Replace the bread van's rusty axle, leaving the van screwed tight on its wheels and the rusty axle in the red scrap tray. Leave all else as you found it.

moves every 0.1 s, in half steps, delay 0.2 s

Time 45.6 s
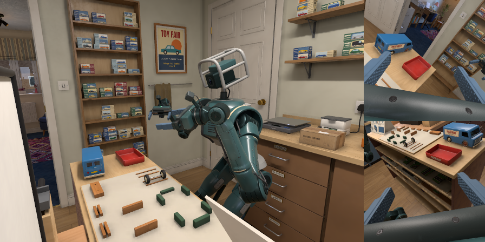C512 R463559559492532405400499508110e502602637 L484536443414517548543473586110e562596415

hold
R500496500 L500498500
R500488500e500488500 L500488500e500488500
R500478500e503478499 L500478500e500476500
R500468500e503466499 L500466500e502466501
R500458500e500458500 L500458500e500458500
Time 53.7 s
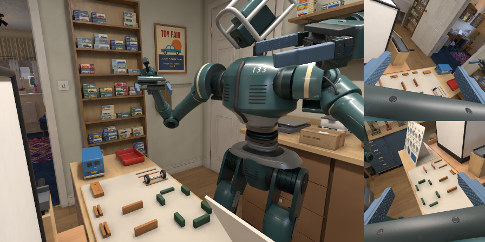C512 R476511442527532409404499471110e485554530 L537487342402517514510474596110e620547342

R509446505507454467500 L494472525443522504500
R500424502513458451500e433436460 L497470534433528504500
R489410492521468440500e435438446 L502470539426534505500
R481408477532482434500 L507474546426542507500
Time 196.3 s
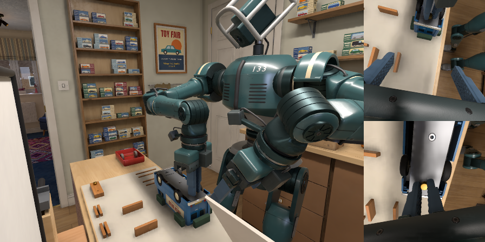C512 R509574374500600500558500581012e476520442 L527555346468582547583501555100e618521331

R500500500500444500500
R500500500500410500500
R498500500500392500500
R500500500500388500500
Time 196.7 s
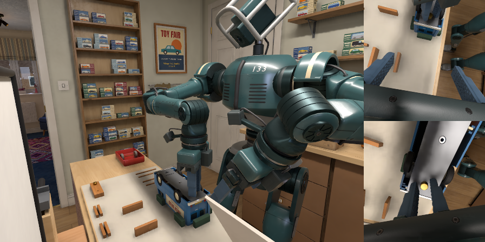C512 R509574374500600500532500595021e475519442 L527555346468582547583501555100e618521331

R500500500500388500500
R500500500500388500500
R500498500500388500500
R500500500500388498500
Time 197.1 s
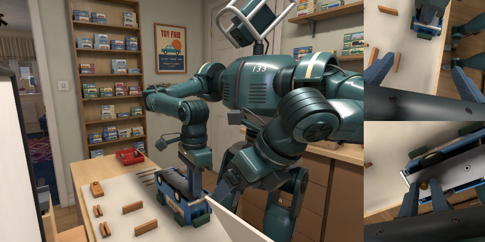C512 R509574375500600500451500587021e475517442 L527555346468582547583501555100e618521331

R500500500500390498500
R500500500500390500500
R500500500500388500500
R502500500500388500500
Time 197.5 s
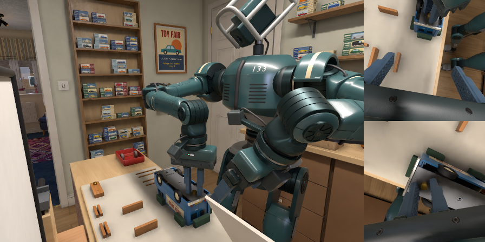C512 R509574374500600500403500523021e475515442 L527555346468582547583501555100e618521331

R500500500500388498500
R500500500500388498500
R500500500500390500500
R500500500500390500500
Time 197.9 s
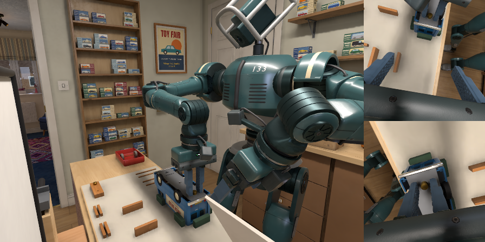C512 R509574374500600501418501442021e475513441 L527555346468582547583501555100e618521331

R500500500500388500500
R500500500500388498500
R500500500500388498500
R500500500500388500500
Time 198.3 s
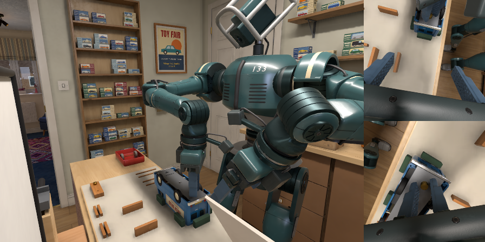C512 R509574374500600501477500403021e475512441 L527555346468582547583501555100e618521331

R500500500500388500500
R500500500500388500500
R500500500500388500500
R500500500500390500500
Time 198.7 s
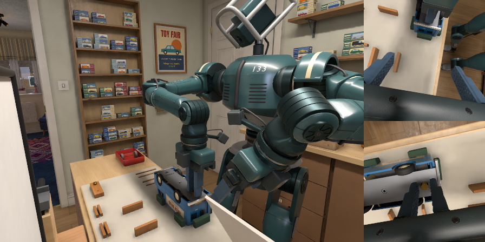C512 R509574375500600500566501425021e475511441 L527555346468582547583501555100e618521331

R500500500500390500500
R500500500502398500479
R500500500502440500500
R500500500500494500500
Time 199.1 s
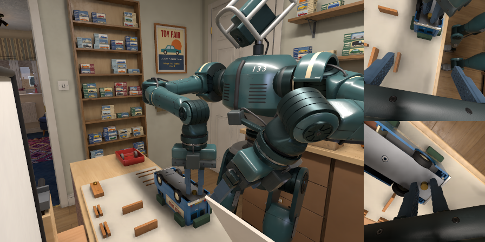C512 R509574375499600500600501497021e475510441 L527555346468582547583501555100e618521331

R500500500500550500500
R500500500500592500500
R500500500500608500500
R500500500500612500500
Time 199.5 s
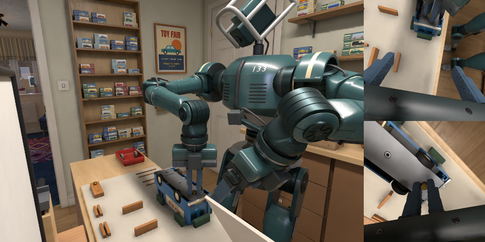C512 R509574375499600501599501488011e475510441 L527555346468582547583501555100e618521331

R500500500500612502500
R500500500500610502500
R500500500500612500500
R500500500500612500500
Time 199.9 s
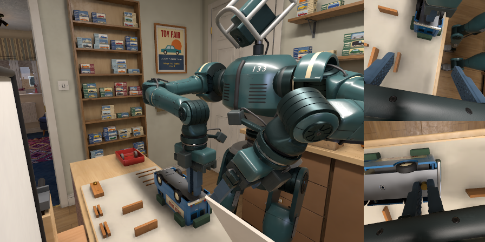C512 R509574375500600501558501419011e475511441 L527555346468582547583501555100e618521331

R500500500500612502500
R500500500500612502500
R500500500500612502500e499512504
R500500500500612500500
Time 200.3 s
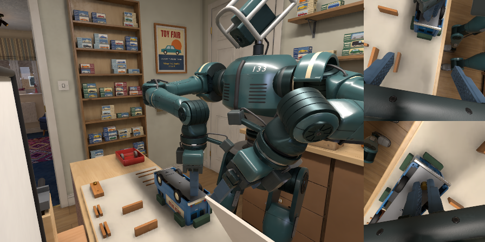C512 R509574374500600501478501402011e475511441 L527555346468582547583501555100e618521331

R500500500500612500500
R500500500500610502500
R500500500500610502500
R500500500500612502500
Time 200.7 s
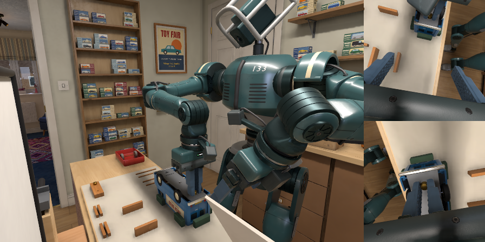C512 R509574374500600501413501451011e475514441 L527555346468582547583501555100e618520331

R500500500500612500500
R500500500500612500500
R500500500500612502500
R500500500500612502500
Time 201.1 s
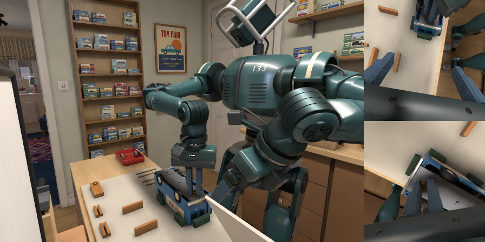C512 R509574374500600501405500532011e475515442 L527555346468582547583501555100e618520331

R500500500500612502500
R500500500500612500500
R500500500500612500500
R500500500500610500500
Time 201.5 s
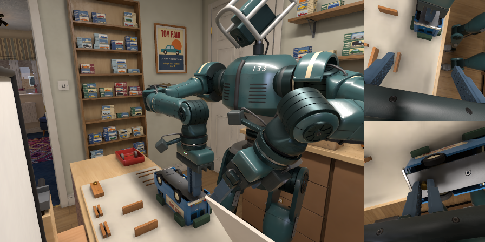C512 R509575374500600500460500592011e475517442 L527555346468582547583501555100e618520331

R500500500500610502500
R500500500500604502500
R500500500500566500500
R500500500500524500500
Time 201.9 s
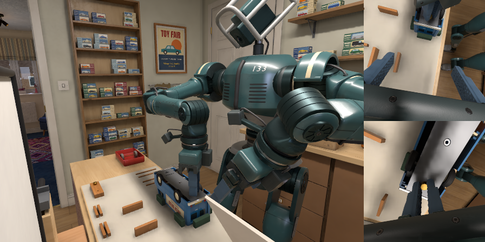C512 R509575374500600500541500591011e476519442 L527555346468582547583501555100e618520331

hold
hold
R500500500500494500510
R500500500500482500509
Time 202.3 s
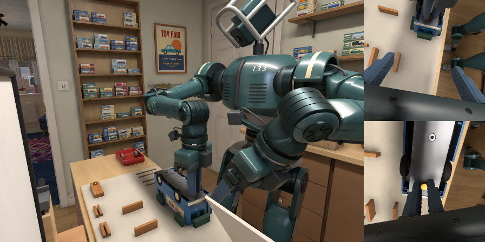C512 R509575374500600500558500582011e476520442 L527555346468582547583501555100e618520331

R500500500500444500500
R500500500500408500500
R500500500500392500500
R500498500500390498500
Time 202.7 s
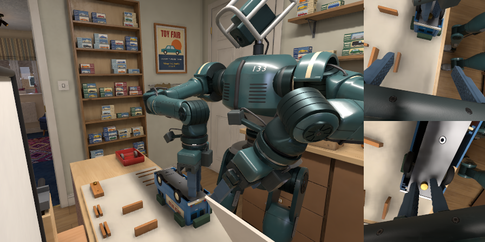C512 R509575374500600500532500595020e476519442 L527555346468582547583501555100e618520331

R500500500500388498500
R498500500500388500500
R500500500500388500500
R500500500500388500500
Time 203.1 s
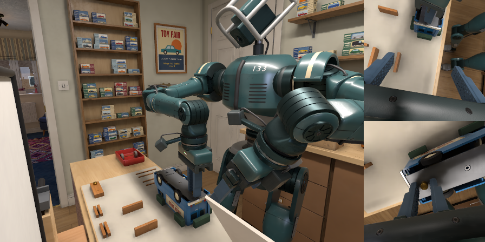C512 R509575375500600500451500587020e475517442 L527555346468582547583501555100e618520331

R500500500500388500500
R500500500500388498500
R500500500500388498500
R500500500500390500500
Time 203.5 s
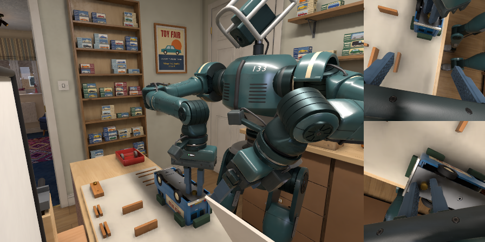C512 R509574375500600500402500522020e475515442 L527555346468582547583501555100e618520331

R500500500500390500500
R502500500500388500500
R500500500500388498500
R500500500500388498500
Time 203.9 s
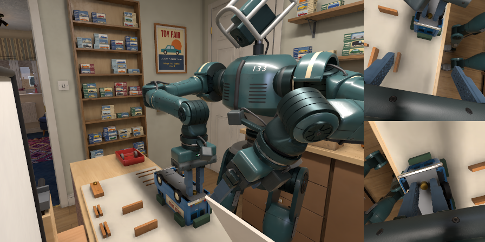C512 R509575375500600501418500443020e475513441 L527555346468582547583501555100e618520331

R500500500500390500500
R500500500500388500500
R500498500500388500500
R500500500500390500500
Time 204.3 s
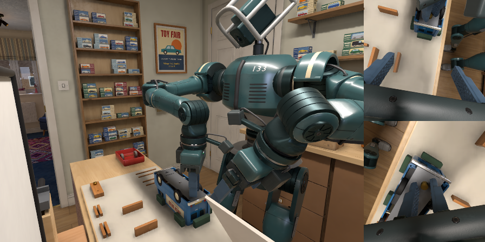C512 R509575375500600501488501401020e475512441 L527555346468582547583501555100e618520331

R500500500500388498500
R500500500502388498500
R500500500500390500500
R500500500500388500500
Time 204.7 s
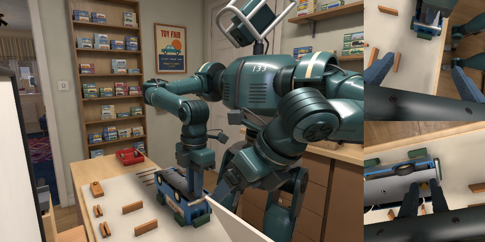C512 R509574375500600500566500425020e475511441 L527555346468582547583501555100e618520331

R500500500500388500500
R500500500500398500480
R500500500500440500500
R500500500500494500500
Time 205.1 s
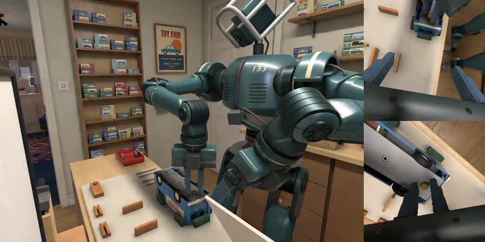C512 R509575375500600500600500498020e475510441 L527555346468582547583501555100e618520331

R500500500500552500500
R500500500500592500500
R500500500500608500500
R500500500500612500500
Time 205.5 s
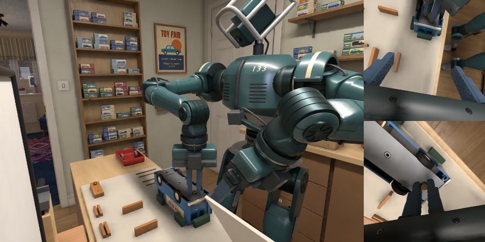C512 R509574375500600500599500488011e475510441 L527555346468582547583501555100e618520331

R500500500500612500500
R500500500500612502500
R500500500500612502500
R500500500500610500500
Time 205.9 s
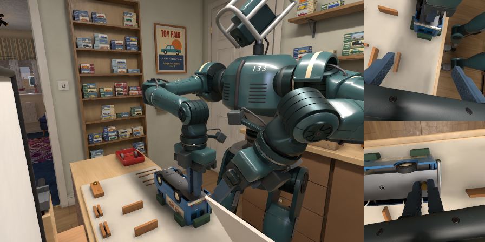C512 R509575375500600500558500418011e475511441 L527555346468582547583501555100e618520331

R500500500500610500500
R500500500500612500500
R500500500500612500500
R500500500500612500500
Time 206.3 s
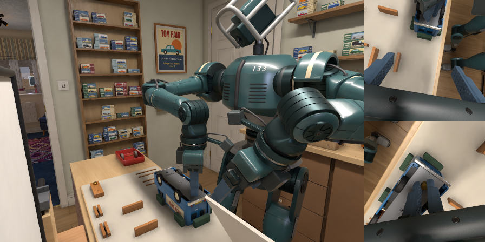C512 R509575374500600500479500402011e475512441 L527555346468582547583501555100e618520331

R500500500502612500500
R500500500502612500500e502512500
R500500500500612502500
R500500500500612502500
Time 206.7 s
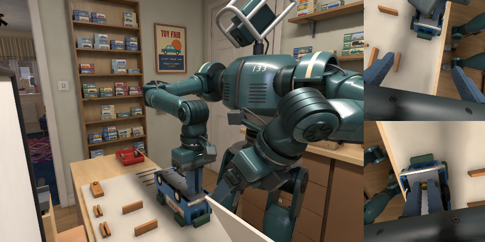C512 R509575374500600501413500451011e475513441 L527555346468582547583501555100e618520331

R500500500500612500500
R500500500500610500500
R500500500500612500500
R500500500500606502500
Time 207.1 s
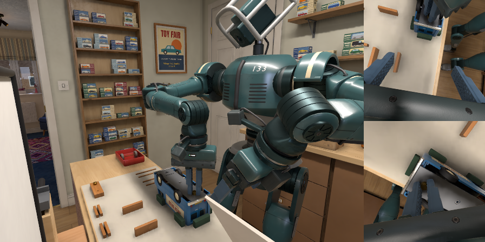C512 R509575374500600500405500532011e475515442 L527555346468582547583501555100e618521331

R500500500500582502500
R500500500500460498500
R500500500500432498500
hold
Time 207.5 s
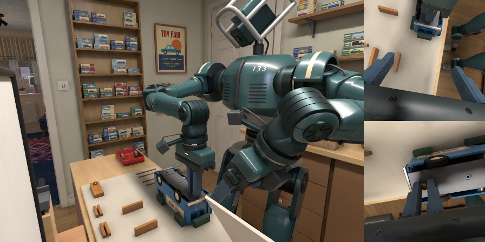C512 R509575374500600500440500580011e475516442 L527555346468582547583501555100e618521331

hold
hold
R500500500500536500500
R500500500500574500500
